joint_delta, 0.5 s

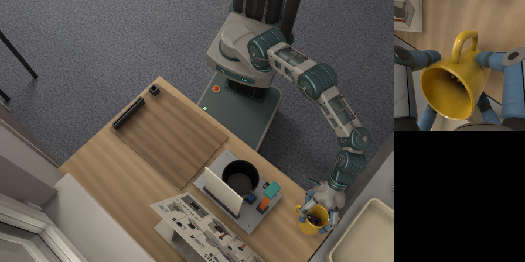R joints -63 4 61 55 41 36 -107, 593 546 94, 60 -3 -80, -54 72 -43, 79, tips 0 -50 156, 47 0 157, 0 48 157, -51 0 156. Torso joints 587. Base. Camera 967 345 1405, -34 -23 -91, -46 89 -5

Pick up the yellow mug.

R515559218819368526501485t500523494i465499487m502465488r535499489 B500500500
